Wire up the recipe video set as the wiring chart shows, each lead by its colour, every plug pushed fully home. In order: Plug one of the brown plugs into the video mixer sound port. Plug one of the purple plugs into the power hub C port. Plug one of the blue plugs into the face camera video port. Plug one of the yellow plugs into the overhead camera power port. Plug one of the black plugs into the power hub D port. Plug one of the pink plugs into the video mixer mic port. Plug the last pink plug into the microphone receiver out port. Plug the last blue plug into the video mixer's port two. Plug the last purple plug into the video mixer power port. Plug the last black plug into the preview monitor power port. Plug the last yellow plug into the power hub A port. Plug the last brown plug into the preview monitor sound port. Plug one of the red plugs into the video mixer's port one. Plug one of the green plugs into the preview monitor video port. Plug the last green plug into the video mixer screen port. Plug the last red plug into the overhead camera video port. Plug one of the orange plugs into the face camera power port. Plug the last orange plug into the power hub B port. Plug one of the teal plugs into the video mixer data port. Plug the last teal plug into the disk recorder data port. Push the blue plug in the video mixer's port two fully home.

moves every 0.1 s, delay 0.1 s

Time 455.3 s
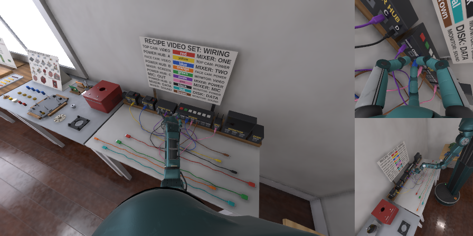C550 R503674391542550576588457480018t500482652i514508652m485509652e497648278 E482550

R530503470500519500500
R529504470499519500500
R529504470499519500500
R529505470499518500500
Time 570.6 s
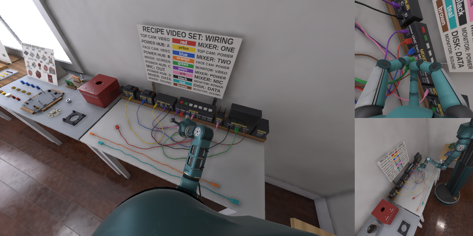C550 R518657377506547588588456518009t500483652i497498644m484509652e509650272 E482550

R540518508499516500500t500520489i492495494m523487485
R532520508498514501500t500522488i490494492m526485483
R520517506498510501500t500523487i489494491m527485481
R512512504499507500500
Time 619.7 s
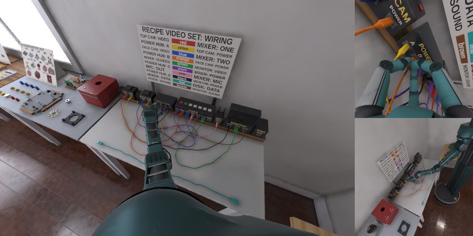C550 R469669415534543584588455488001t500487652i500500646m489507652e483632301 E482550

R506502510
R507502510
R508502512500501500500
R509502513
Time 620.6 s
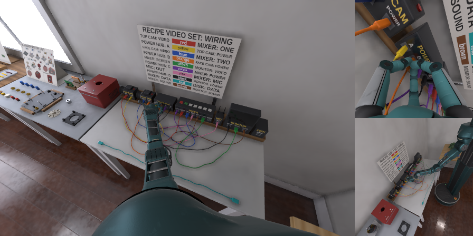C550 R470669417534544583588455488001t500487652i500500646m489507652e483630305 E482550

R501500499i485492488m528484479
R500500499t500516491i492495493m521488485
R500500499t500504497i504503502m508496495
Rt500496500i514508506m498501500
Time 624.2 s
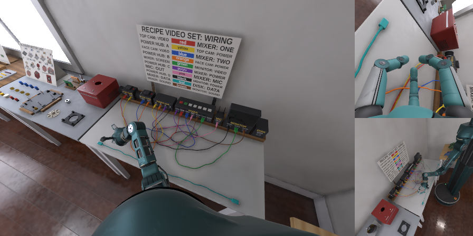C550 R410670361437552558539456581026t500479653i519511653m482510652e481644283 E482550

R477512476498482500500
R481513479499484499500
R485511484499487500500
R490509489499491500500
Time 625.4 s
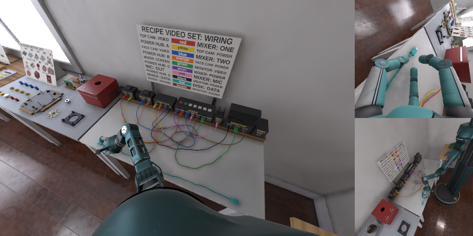C550 R397678347421553532508458590026t500479653i519511653m482510652e475640287 E482550

R479505507
R474506510500500501500
R475506510
R482508507
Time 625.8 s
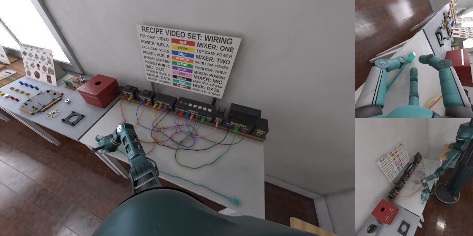C550 R388680350421552532508458590026t500479653i519511653m482510652e471636291 E482550

R490509504
R496508502
R498506501
R500505500
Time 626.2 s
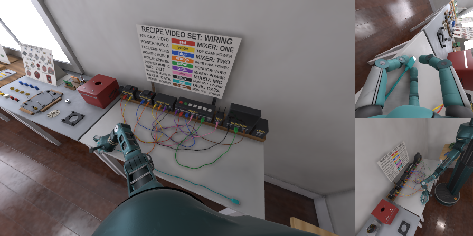C550 R384683352421552532508458590026t500479653i519511653m482510652e466630295 E482550

hold
Rt500499500
R500503500t500503500i497498500m502499500
Rt500505500i495497500m504498500
hold
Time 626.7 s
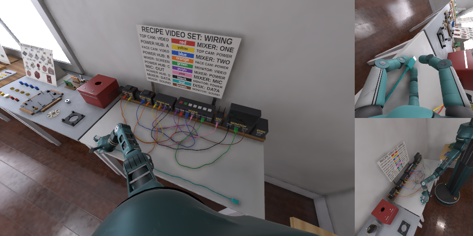C550 R384684352421552532508458590024t500480652i518510653m483510652e465629296 E482550

Rt500499500i495497499m499500500
Ri495497500
Ri495497500
Rt500503499i497498498m503498499
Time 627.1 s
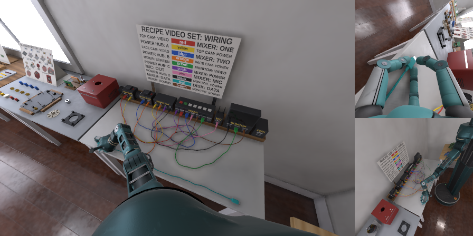C550 R383684352421552532508458590017t500482652i512507653m484509652e465629296 E482550

R501502499t500510496i490494493m512493495
Rt500516493i484491488m519489489
Rt500516492i484491489m520488488
Rt500516492i490494493
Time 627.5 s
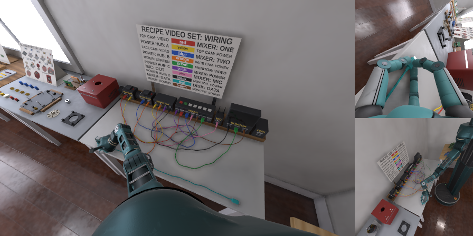C550 R384684352421552532508458590007t500484652i502501647m486508652e465629296 E482550

Rt500516492i496498498
Ri496498497
R500497500m520488488
R500492500
R500486500t500514493i498499499m517490490
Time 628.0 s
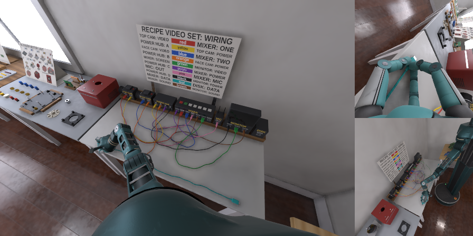C550 R384683352421553532508458590007t500484652i497498644m486508652e466629296 E482550

R501485499t500511495i501501501m514492492
R501489500
hold
hold
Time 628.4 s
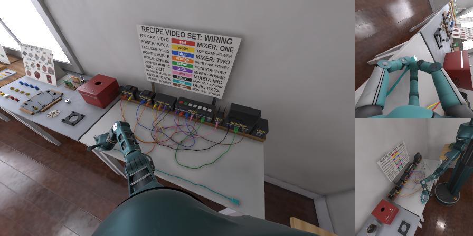C550 R384678352421553532508458590007t500484652i498499644m486508652e466631294 E482550

Rt500507497i505503503m508495496
R501498501m508495496
R504492505500502500500m508495496
R509486512500506500500
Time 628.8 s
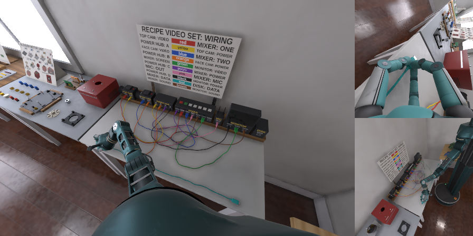C550 R384678352421552532509458590007t500483652i502501647m486508652e467631294 E482550

R517481520500510501500
R525479526500512502500
R532481530501514501500
R537487532501516501500
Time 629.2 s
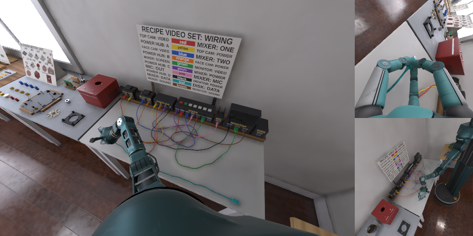C550 R393670362426551544523458588008t500484652i503502647m486508652e471633294 E482550

R542493531501517501500
R544496529501516501500
R546498525501515500500
R549498522501515500500
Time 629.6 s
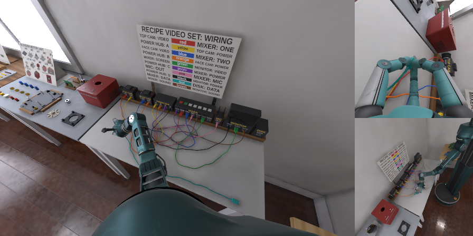C550 R411667375438550560543457580008t500484652i503502647m486508652e478636293 E482550

R551498516501514500500
R551497512502514500500
R552496508501513500500t500508496i499499500m510494495
R553495505501512501500
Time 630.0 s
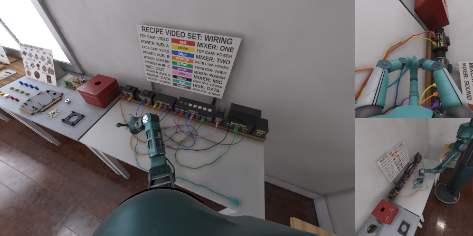C550 R434666382452549573559456568008t500484652i503502647m486508652e486641290 E482550

R553494502501512500500t500507497m508494496
R553494500501512500500t500509496i498499499m511493494
R553493499501512500500t500511495i497498498m513492493
R553493498501512500500t500512494i495497496m515491491
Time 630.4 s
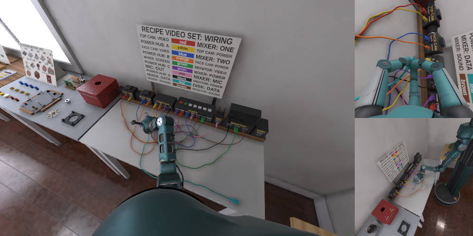C550 R457663384465548581570456556006t500484652i501501647m486508652e494645284 E482550

R553493497500512500500t500514493i494497495m517489489
R553493496500511500500t500512494i498499498m515491491
R552493495501511500500t500510495i502501502m513492493
R552494495501512499500t500512494i501501501m514491492
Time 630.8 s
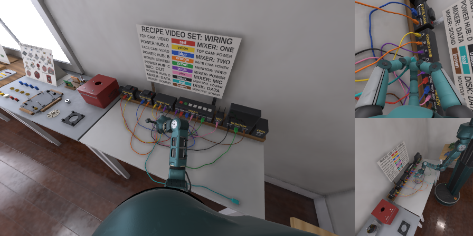C550 R481660382479547586578456544007t500484652i497498643m486508652e501647279 E482550

R552495494500513499500t500507497i506503504m508495496
R553495494500513500500m508495496
R553496495500512500500i503502502m509494495
R553498495500513500500i501501501m509494496
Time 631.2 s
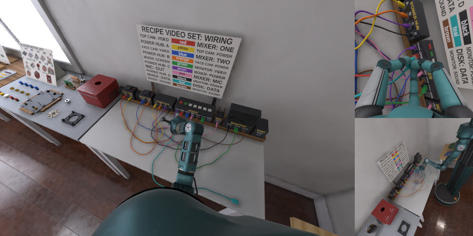C550 R504657380495547588585455528007t500484652i502501647m486508652e506649276 E482550

R553500495500514500500m508494496
R553503495499514500500m508494496
R552507496498514500500m509494495
R550512498498514500500
